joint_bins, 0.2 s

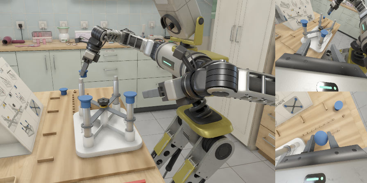R joints 107 71 -90 124 -100 91 68, 428 -305 180, 41 -12 -90, -28 -96 0, 41. L joints 89 120 -72 130 -22 67 -63, 267 279 274, 34 -85 -40, -93 -37 0, 68. Torso joints 327. Base. Camera 507 854 507, -28 -89 -35, -96 30 2

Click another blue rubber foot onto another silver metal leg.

133 101 138 121 141 135 131 91 128 128 128 128 128 128 128 157 128 128 128 128
